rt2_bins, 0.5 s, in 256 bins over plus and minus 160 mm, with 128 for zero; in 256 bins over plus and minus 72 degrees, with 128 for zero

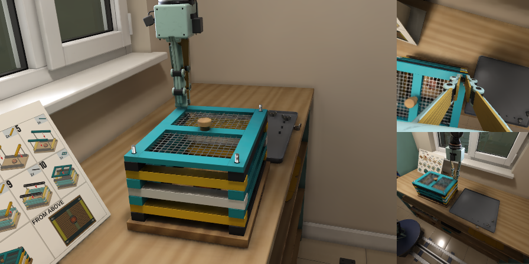R 807 -176 203, 0 0 -100, 57 -82 0, 15. Base. Camera 31 433 492, 71 -60 -37, -66 -75 -5

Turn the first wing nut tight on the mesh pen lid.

0 128 128 128 128 128 50 255 128 128 128
